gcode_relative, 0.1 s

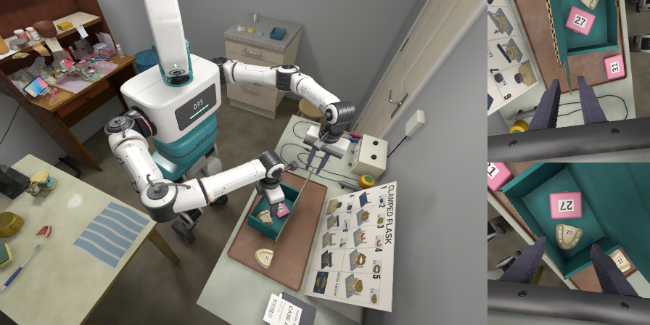R 519 -63 138, 7 8 -99, 79 -61 1, 76. L 592 113 237, 0 0 -100, -100 -6 0, 29. Base. Camera 639 -439 881, -33 51 -79, 82 58 3

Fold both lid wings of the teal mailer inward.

T1 G91 G1 X-2.7 Y-4.1 Z22.5 A-0.5 B0.6 C3.9 S57.6
